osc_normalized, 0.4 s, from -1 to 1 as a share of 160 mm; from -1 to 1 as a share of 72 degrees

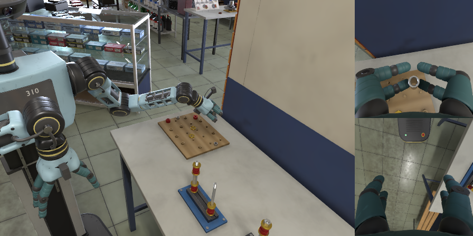R 412 -8 292, 0 0 -100, 0 100 0, 112, tips 19 -66 131, 19 66 131, -19 66 131, -19 -66 131. L 304 717 163, 34 72 -60, 90 -43 0, 9, tips 19 13 109, 19 -13 109, -19 -14 109, -19 14 109. Base. Camera 883 -94 802, -60 57 -57, 67 74 3

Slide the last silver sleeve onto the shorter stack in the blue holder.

[0.000, 0.000, 0.000, 0.000, 0.000, 0.000, -1.00, 0.000, 0.000, 0.000, 0.000, 0.000, 0.000, 0.000, 0.000, 0.000, 0.000, 0.000, 0.000, 0.545, -0.440, 0.158, 0.004, -0.003, -0.015, 0.83, 0.000, 0.000, 0.000, 0.000, 0.000, 0.000, 0.000, 0.000, 0.000, 0.000, -0.006, 0.000, 0.000, 0.000, 0.000]
